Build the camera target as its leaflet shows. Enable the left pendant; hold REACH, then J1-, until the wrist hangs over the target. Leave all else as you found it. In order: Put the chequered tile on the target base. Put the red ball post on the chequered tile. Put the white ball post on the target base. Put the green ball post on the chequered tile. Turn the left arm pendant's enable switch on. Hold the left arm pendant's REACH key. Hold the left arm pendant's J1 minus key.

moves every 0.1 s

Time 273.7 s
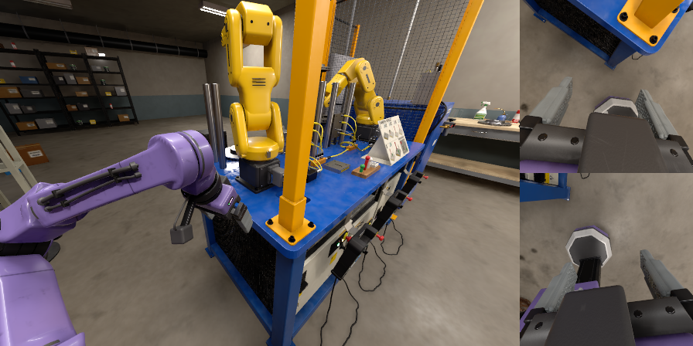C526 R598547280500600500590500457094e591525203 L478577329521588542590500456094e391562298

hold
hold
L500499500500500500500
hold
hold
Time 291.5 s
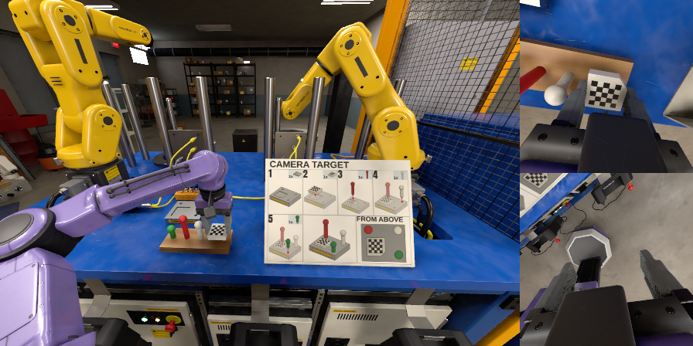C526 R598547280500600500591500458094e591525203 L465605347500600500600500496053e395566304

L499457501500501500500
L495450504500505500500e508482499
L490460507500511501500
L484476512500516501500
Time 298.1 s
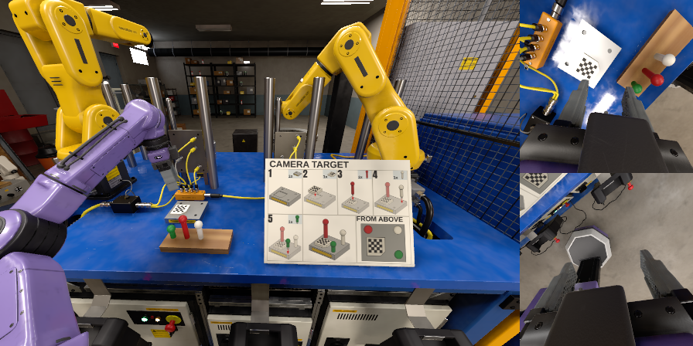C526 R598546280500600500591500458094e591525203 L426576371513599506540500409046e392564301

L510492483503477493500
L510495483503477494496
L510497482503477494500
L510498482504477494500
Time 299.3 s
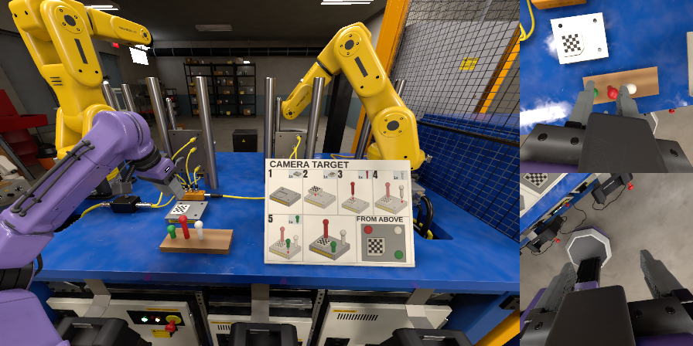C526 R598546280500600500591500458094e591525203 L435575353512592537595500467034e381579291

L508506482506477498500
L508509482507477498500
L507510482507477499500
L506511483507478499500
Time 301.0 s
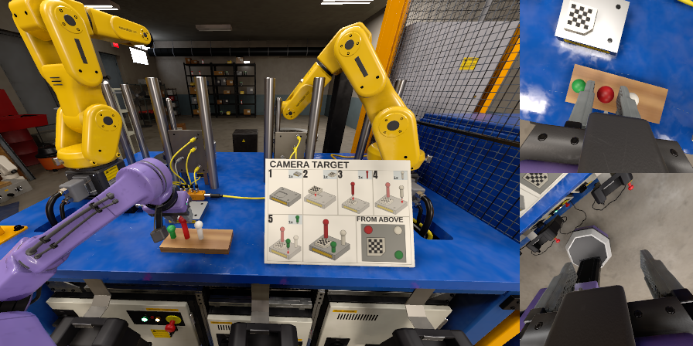C526 R598547280500600500591500458094e591525203 L439595350498587550600500504034e378590286

L500512504
hold
hold
L500500500500500500466
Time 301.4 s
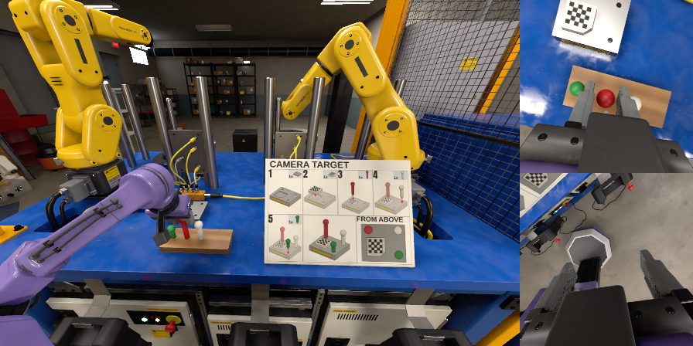C526 R598547280500600500591500458094e591525203 L439597351498587550600500504034e378591286

hold
hold
hold
L500494500
L500482500
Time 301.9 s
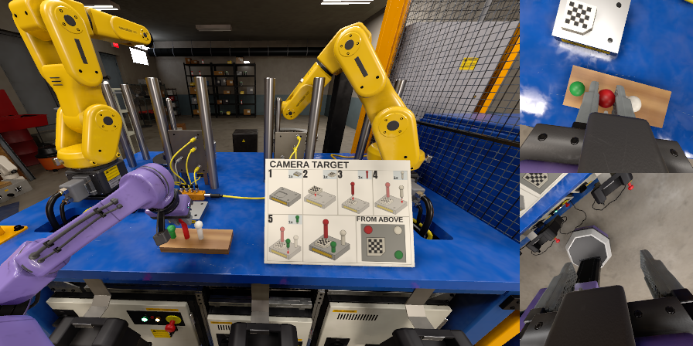C526 R598547280500600500591500458094e591525203 L439597351498587550600500504023e378591286

L500478499
L501483499
hold
hold
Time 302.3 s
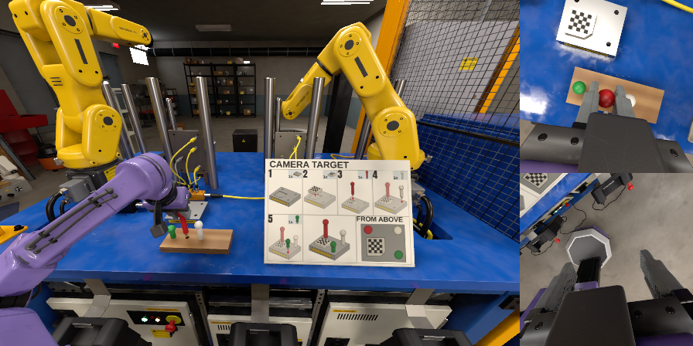C526 R598547280500600500591500458094e591525203 L439591350498587550600500505023e378588287

hold
L489498520500498500500
L479496540500496500500
L471495555500495500500
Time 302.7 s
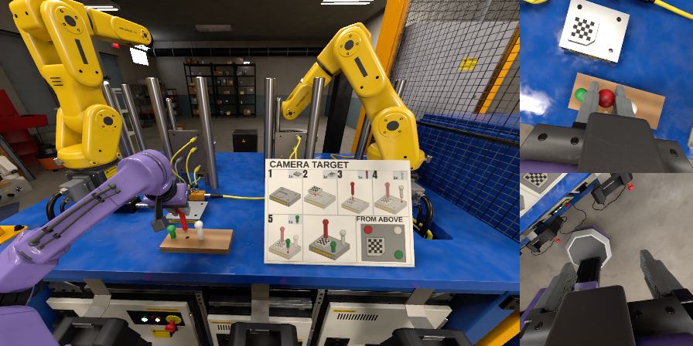C526 R598547280500600501591500458094e591525203 L436590356497587549600500506023e379586288

L469495559501495500500
L468494559501495500500
L468493559502494500500
L468493559501494500500
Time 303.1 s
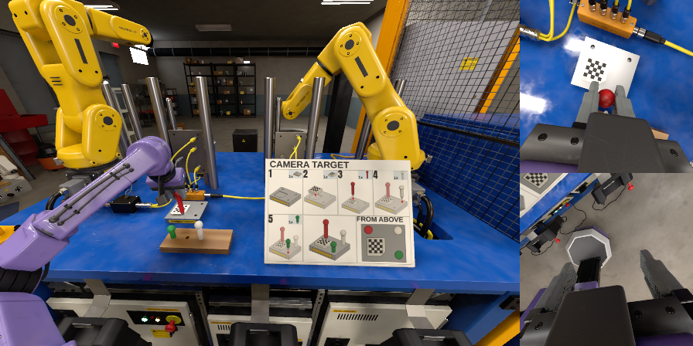C526 R598547280500600500591500458094e591525203 L426589375494587548599500512023e382580292

L469495558502494500500
L473501550502495500500
L479508539502496500500
L487508524
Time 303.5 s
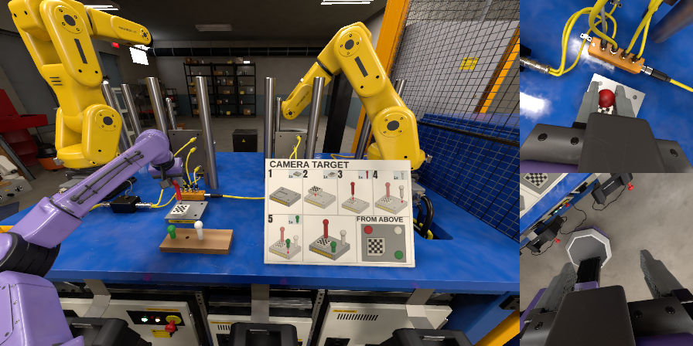C526 R598547280500600500591500458094e591525203 L417589393491587548598499518023e386574297

hold
hold
hold
hold
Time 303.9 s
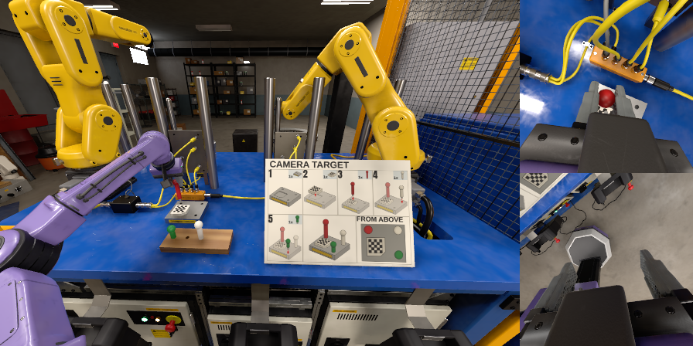C526 R598547280500600500591500458094e591525203 L415590396491586549598499519023e387573298

L500505500
L500509499
L499512499
L499511499
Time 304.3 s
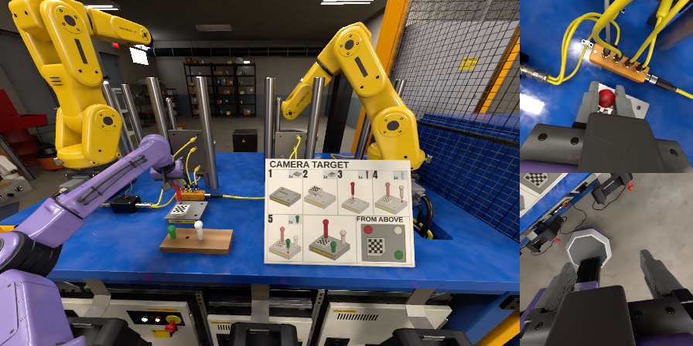C526 R598547280500600500591500458094e591525203 L415593396491586549598499519023e386574298

L500512500
L500512500
L500509500
L500505500
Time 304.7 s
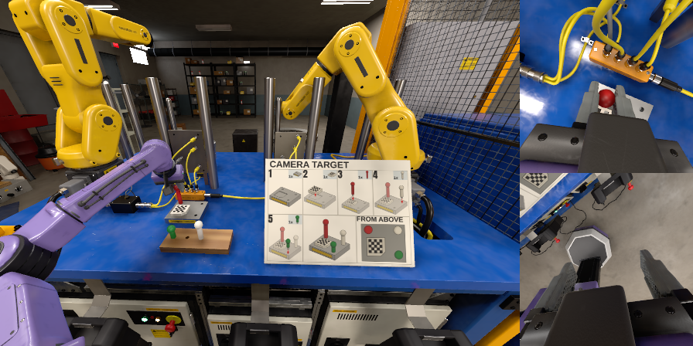C526 R598547280500600500591500458094e591525203 L415596396491586549598499519023e386576297

hold
hold
L500501500500500500511
hold
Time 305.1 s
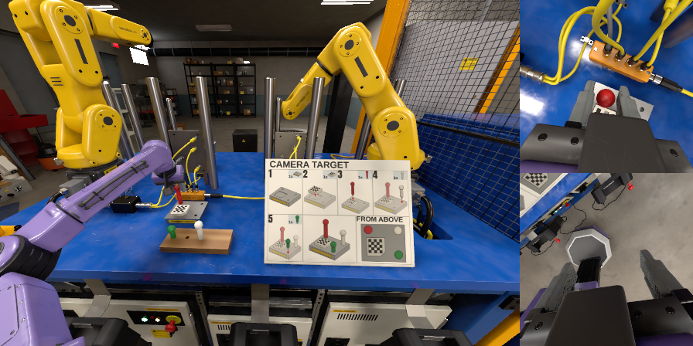C526 R598547280500600500591500458094e591525203 L415597396491586549598499519034e386576297

hold
hold
L500496498
L501480493
L503462487
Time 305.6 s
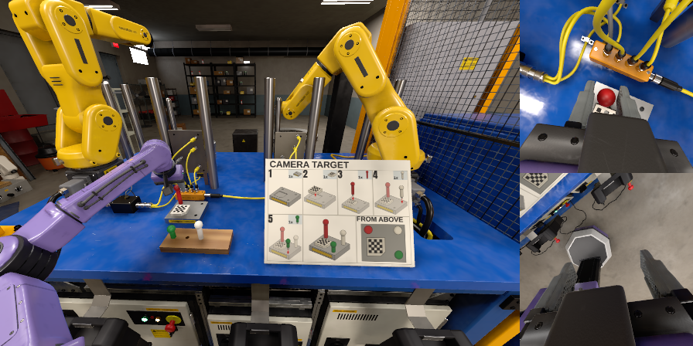C526 R598547280500600500591500458094e591525203 L415595395491586549598499519034e385576297

L507453480500501500500
L512457474500502500500
L522472465499504500500
L530489457499506500500
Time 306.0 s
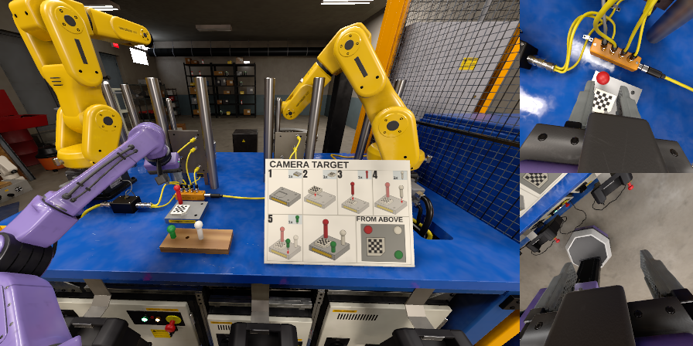C526 R598547280500600500591500458094e591525203 L419581387492586550598499517034e385573296

L535500452499508500500
L536505449499509500500
L538506448499509500500
L538506448499509500500
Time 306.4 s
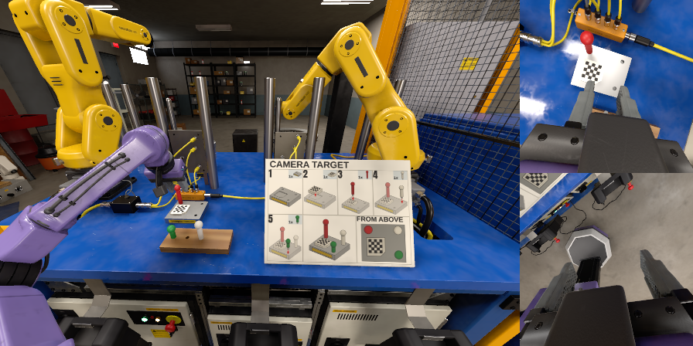C526 R598547280500600500591500458094e591525203 L430582371497586550600499508034e382578292

L538506449499508500500
L537506450499508500500
L538507448499509500500
L537506449499509500500
